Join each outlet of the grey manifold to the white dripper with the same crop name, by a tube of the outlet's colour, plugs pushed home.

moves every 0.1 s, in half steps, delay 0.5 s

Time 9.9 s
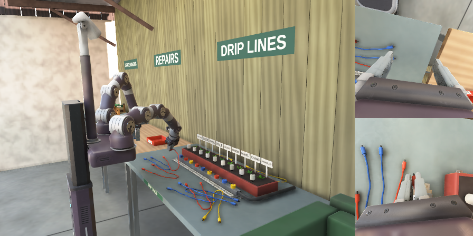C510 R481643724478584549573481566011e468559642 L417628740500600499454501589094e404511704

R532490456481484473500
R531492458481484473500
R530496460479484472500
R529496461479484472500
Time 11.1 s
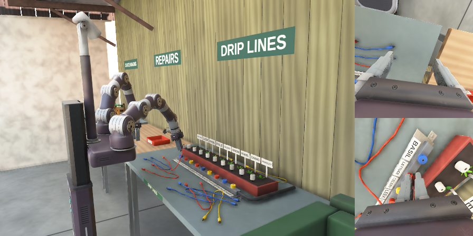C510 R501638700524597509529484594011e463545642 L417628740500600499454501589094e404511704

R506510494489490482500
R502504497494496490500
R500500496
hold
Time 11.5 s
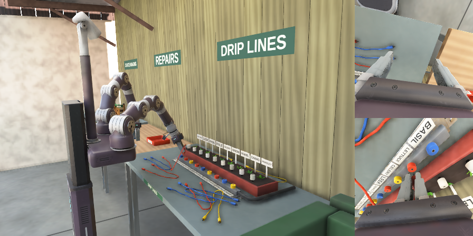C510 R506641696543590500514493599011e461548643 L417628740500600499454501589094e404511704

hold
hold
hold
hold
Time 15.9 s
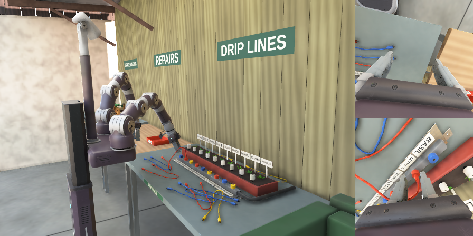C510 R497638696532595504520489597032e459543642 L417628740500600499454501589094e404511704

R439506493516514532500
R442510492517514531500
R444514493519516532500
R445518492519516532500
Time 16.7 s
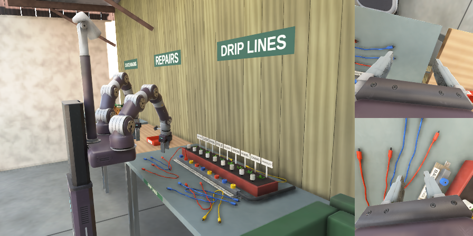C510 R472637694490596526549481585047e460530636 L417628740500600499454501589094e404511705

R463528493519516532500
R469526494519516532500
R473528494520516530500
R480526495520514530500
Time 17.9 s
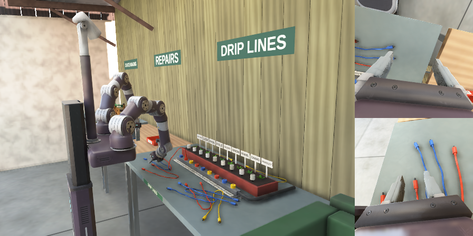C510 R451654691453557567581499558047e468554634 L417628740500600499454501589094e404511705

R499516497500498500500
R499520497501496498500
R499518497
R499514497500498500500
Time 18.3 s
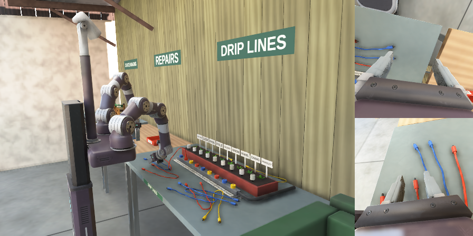C510 R451655691452554569582500557047e470557633 L417628740500600499454501589094e404511705

hold
R501504498498500499475
hold
R499504497
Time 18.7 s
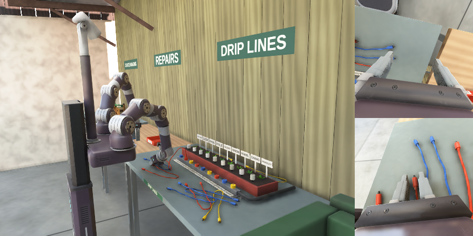C510 R451659691450554568581500559025e470561634 L417628740500600499454501589094e404511705

hold
hold
hold
R499482495493496492500
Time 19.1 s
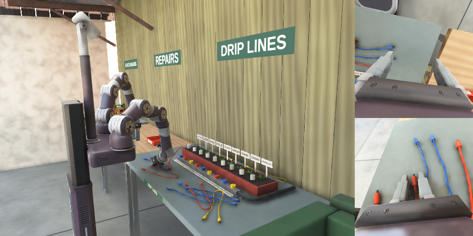C510 R452660691450554567580500560012e471563634 L417628740500600499454501589094e404511705

R502458492487494483500
R509438489483492477500
R514432483480490475500
R523432476481488473500
R532434472479488472500
R540436466478490474500
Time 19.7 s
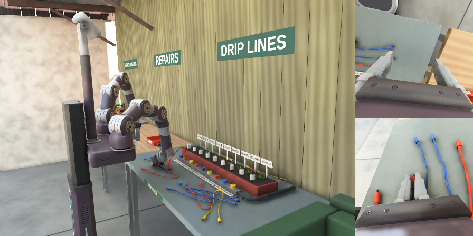C510 R452659691451557566580499560011e470560634 L417628740500600499454501589094e404511705

R543440460479490472500
R548444456479490472500
R552448454478490474500
R556452451477490471500
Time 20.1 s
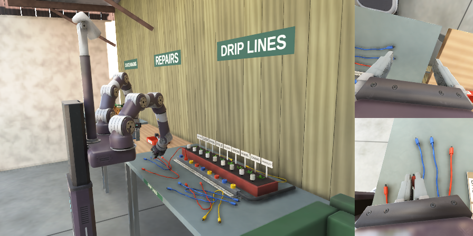C510 R455645688459573554575493566011e466539632 L417628740500600499454501589094e404511705

R558458450477490471500
R561460450479490472500
R563464446477490471500
R563468446477490471500
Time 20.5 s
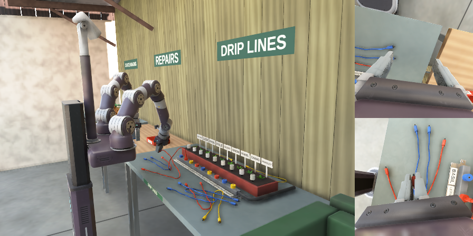C510 R465632680472587540567488573011e463522625 L417628740500600499454501589094e404511705

R559472449477490471500
R558478450477490471500
R559482453479490472500
R555486456479490472500
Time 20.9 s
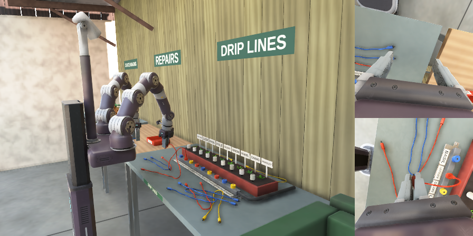C510 R478623670489596524559487580011e462512620 L417628740500600499454501589094e404511705

R551490460478490469500
R546494464478490469500
R541498468480490470500
R534506476480490470500
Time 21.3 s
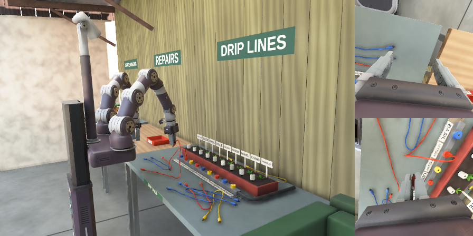C510 R491617659508599508550489586011e461508616 L417628740500600499454501589094e404511705

R528510484479490472500
R518510489483492477500
R510508494489494482500
R504504498494496490500
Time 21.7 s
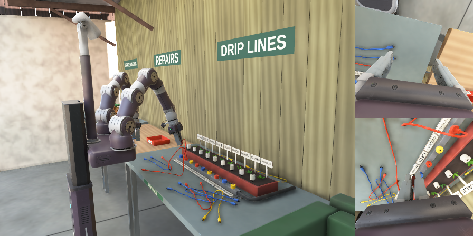C510 R502615651528596495541493591011e461508616 L417628740500600499454501589094e404511705

hold
hold
hold
B504506500
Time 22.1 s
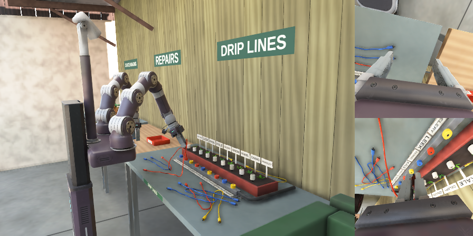C510 R509618648547587484533499594011e460513620 L417628740500600499454501589094e404511705

B511518500
B518531500
R499502509498500499500 B524541501
B528546501
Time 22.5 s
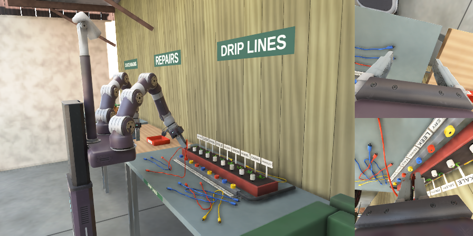C510 R509618648551584483531500595011e460514622 L417628740500600499454501589094e404511705

R500500504 B529547500
B526544500
B521536500
B515524500
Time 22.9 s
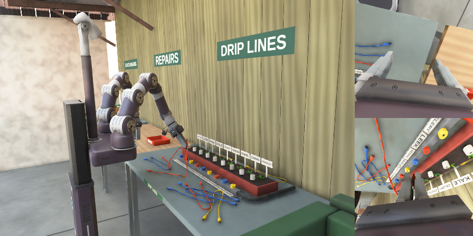C510 R510618655551585484531499595011e460514630 L417627747500600500454500589094e405511713

B507511500
hold
B500500500
B501501500
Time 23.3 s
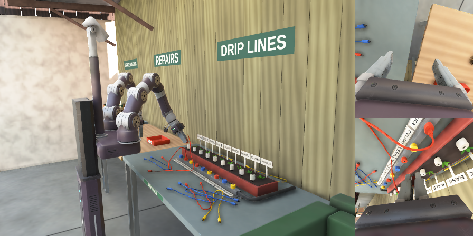C510 R511619681551584483531500595011e461514654 L419628773500600498454501589094e406511737

B502502500
B502504501
B502505501
B503505500
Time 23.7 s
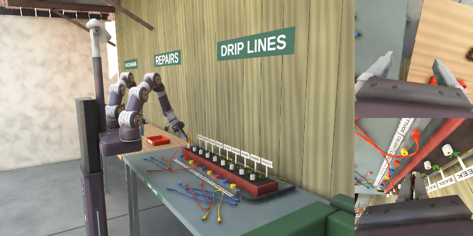C510 R512618688551584483531500595011e462514661 L419628780500600499454501589094e406510744

B504505500
B504506500
B504507500
B504507500
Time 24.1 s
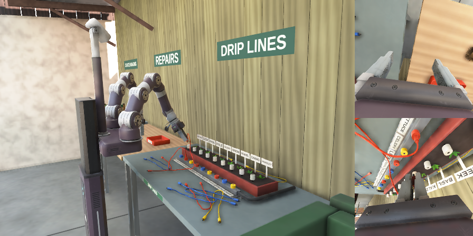C510 R512619689551584483531500595011e462514663 L419628781500600499454501589094e407511746

B504507500
B505508500
B505509500
B505509500
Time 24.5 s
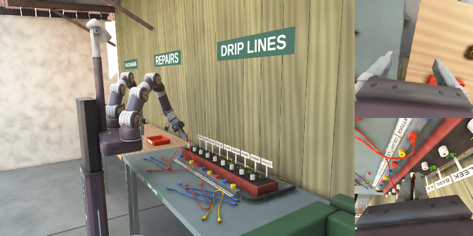C510 R512618692551584483531500595011e462514666 L419627784500600499454501589094e407511748

B505508500
B506508500
B506509500
B505510500
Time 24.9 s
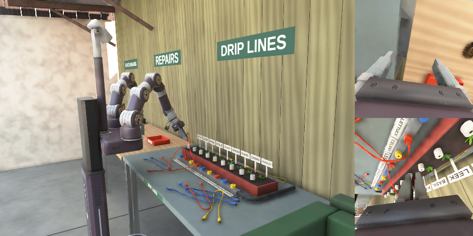C510 R512618696551584483531500595011e462514670 L419628788500600499454501589094e407511752

B505509500
B505509500
B505509500
B505508500
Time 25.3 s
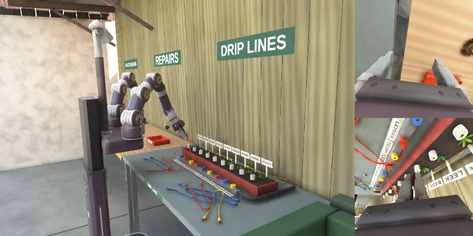C510 R512618700551584483531500595011e463514674 L420628792500600499454501589094e407511757

B505507500
B505508500
B504508500
B504507500
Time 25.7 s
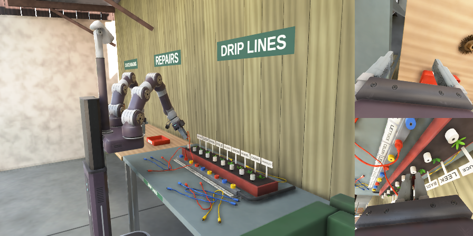C510 R512618705551584483531500595011e463514679 L420628797500600499454501589094e407511762

B504506500
B503505500
B503504500
B503504500
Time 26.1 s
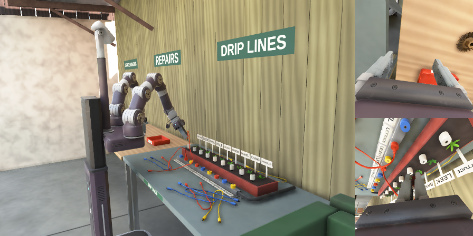C510 R513618709551584483531500595011e463514683 L420627801500600499454501589094e408511766

B502504500
hold
B501502500
hold
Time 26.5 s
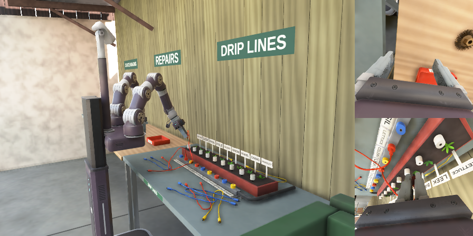C510 R513618713551584483531500595011e463514686 L420628804500600499454501589094e408511769

hold
hold
hold
hold
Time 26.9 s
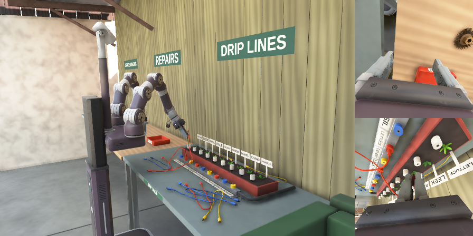C510 R513619714551584483531500595011e463514688 L420628806500600499454501589094e408511771

hold
hold
hold
hold
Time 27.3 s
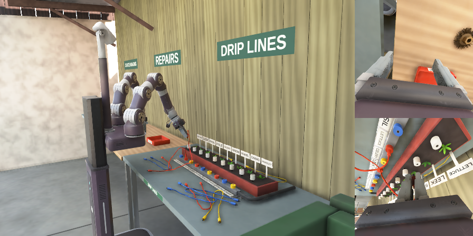C510 R513618714551584483531500595011e464514689 L421628806500600499454501589094e408511771

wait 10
R513486494503492502500
R528480491507484504500
R543518490503478502500
R549562491498474499500
R539572497498474496500
R522556501498480496500
R507530500499488497500
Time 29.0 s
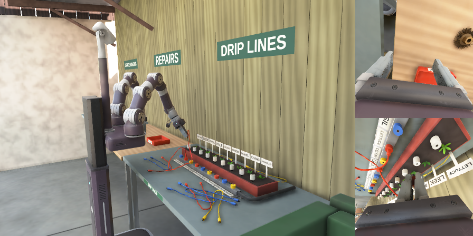C510 R514617714551585485529499596011e464513687 L420628807500600499454501589094e408511771

hold
hold
hold
hold
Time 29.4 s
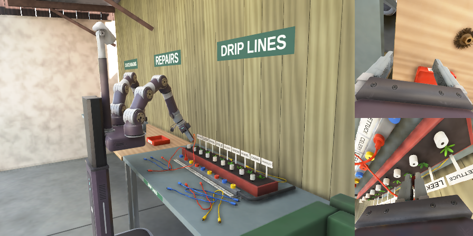C510 R524627713552585495511499599011e472519687 L421628806500600499454501589094e408511771

hold
R501498498
R501500498
hold
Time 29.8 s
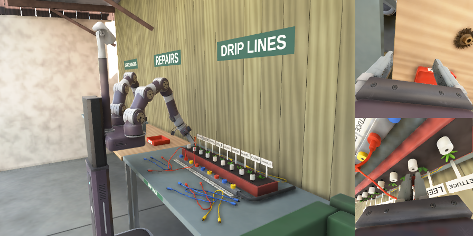C510 R525631713554584497506500600011e473522688 L420628806500600499454501589094e408511771

hold
R499498497
hold
R498502496
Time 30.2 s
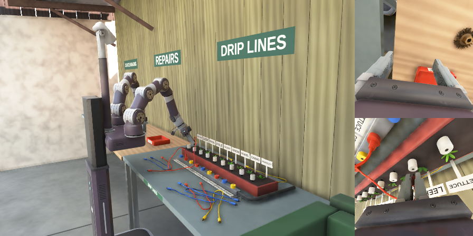C510 R525631714554584497506500600011e473522688 L421628806500600499454501589094e408511771

R498512496499500497500
R498514496
R499510497
R498506499
R498506499
R499508497
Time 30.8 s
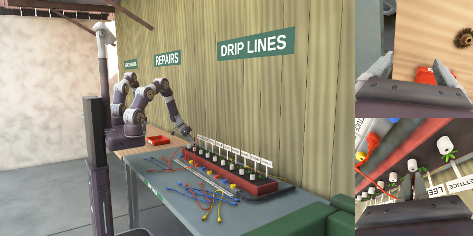C510 R525631714554584497506500600011e473523688 L420628806500600499454501589094e408511771

R499512495
R499510495
R498508496501500503500
hold
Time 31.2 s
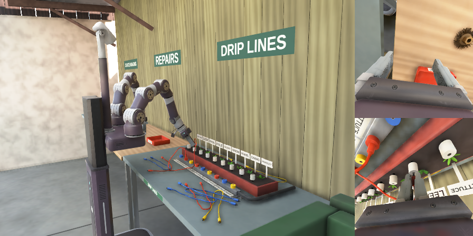C510 R525634714554584497506500600011e474525689 L420628806500600499454501589094e408511771

hold
R497516494500500504500
R496526491499500506500
R496530491500500507500
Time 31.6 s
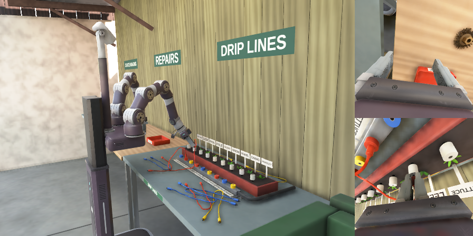C510 R525636714555583497506500600011e474527689 L420628806500600499454501589094e408511771

R494528490500500507500
R494528490
hold
hold
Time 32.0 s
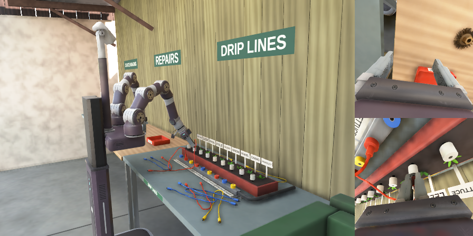C510 R525636714555584497506499600011e474527689 L420628806500600499454501589094e408511771

R497512494498500503500
R498502496497500501500
R499496497498500499500
R499494497
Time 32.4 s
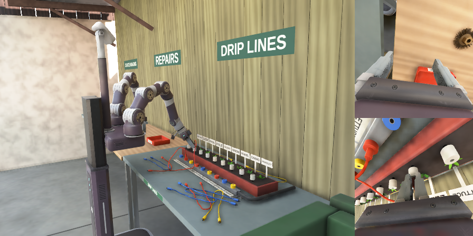C510 R525638714555584498506499600011e475528690 L420628806500600499454501589094e408511771

R499496497
R499498497500502500521
hold
R498500496501500498500
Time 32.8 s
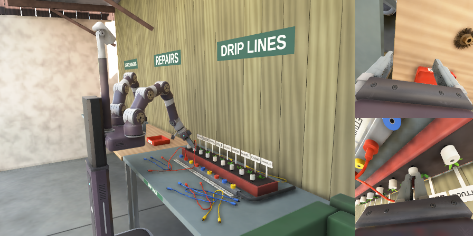C510 R525638714555584497506500600011e474528690 L421628806500600499454501589094e408511771

hold
R499498497
hold
hold
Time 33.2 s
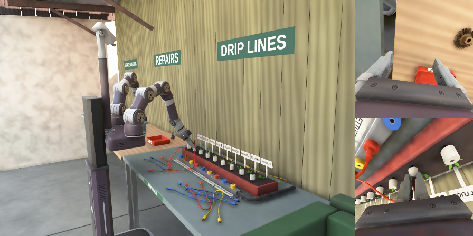C510 R525638714554584497506500600028e474528690 L420627806500600499454501589094e408511771

R489468499501506505500
R477436500505512512500
R463418500506516517500
R452412500508518523500
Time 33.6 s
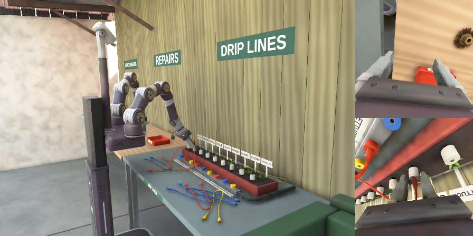C510 R525638713555583497506500600032e474528690 L420628806500600499454501589094e408511771

R439416502508520526500
R429426503509522528500
R422442508513520530500
R418460511513520530515
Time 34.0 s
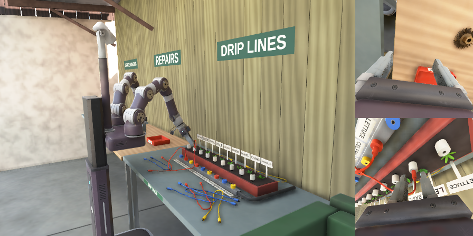C510 R522629714550587496512498599032e472522688 L421628806500600499454501589094e408511771

R420478512513520530500
R424492512513520533500
R428506514514520531500
R432516514515520530500
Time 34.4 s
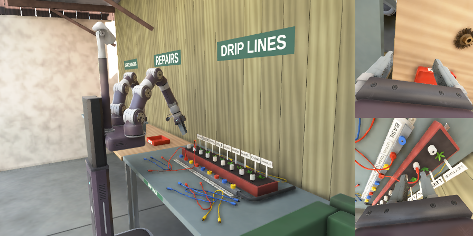C510 R508611715532595496528494596032e464506680 L420628806500600499454501589094e408511771

R438526515517518531500
R443534516517520531500
R449540517518520529500
R453544517519520527500
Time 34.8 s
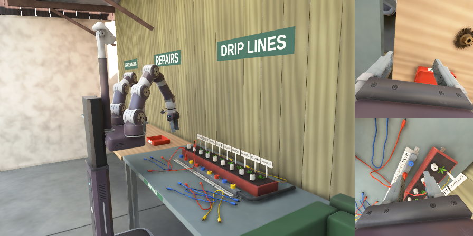C510 R491608718510599503543493590047e459501676 L420628806500600499454501589094e408511771

R461548517520522525500
R468552516520522525500
R473554515521522524500
R477554512524522523500
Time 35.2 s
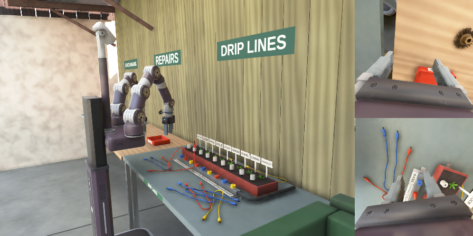C510 R478614722490599514557494582047e460503677 L420628806500600499454501589094e408511771

R482556511525522521500
R487558511523522520500e538570515
R491558508524524518500e539574513 Le502502501
R493558508526524519500
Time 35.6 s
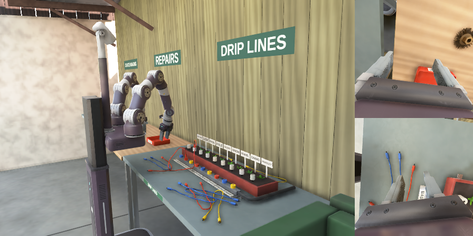C510 R470626726475592530571496571047e466510681 L420628806500600499454501589094e408511771

R495556504527524518500
R497554501526522515500
R498546499521520512500
R499532497516516509500
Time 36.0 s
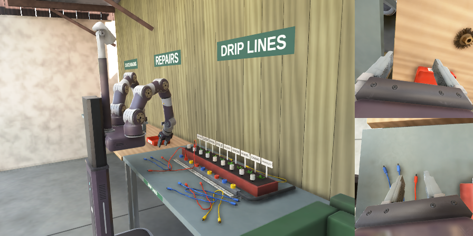C510 R466639729468581549582498558047e473523685 L420627806500600499454501589094e408511771

R500516496510508503500
hold
R499500497
hold
